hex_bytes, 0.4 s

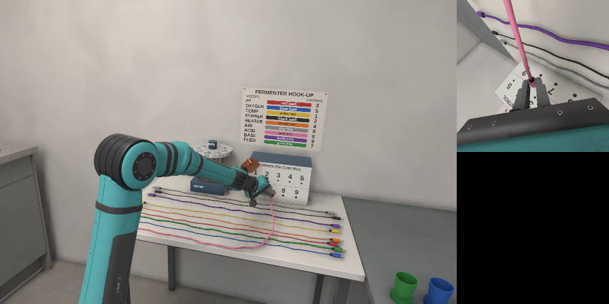R 214 554 1184, 74 48 47, -63 73 25, 14. Camera 652, 1 30 95, 100 -4 0

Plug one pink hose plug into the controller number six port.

5DEB4A8CB7177A37CAFFF
